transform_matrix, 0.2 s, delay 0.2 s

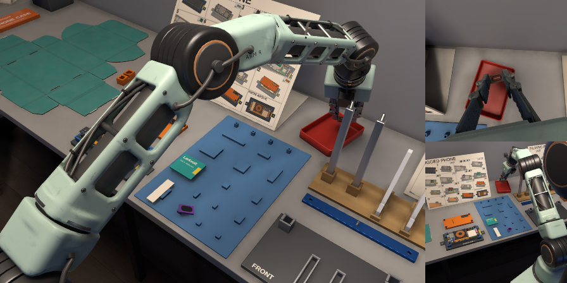R 734 -336 69, 46 -11 -88, 0 -99 12, 31. Base. Camera -87 -291 671, 68 25 -68, 36 -93 1
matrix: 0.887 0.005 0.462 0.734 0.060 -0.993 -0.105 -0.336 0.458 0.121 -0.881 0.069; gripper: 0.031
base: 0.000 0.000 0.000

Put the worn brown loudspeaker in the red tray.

matrix: 0.887 -0.004 0.461 0.738 0.053 -0.993 -0.109 -0.329 0.458 0.121 -0.881 0.034; gripper: 0.025
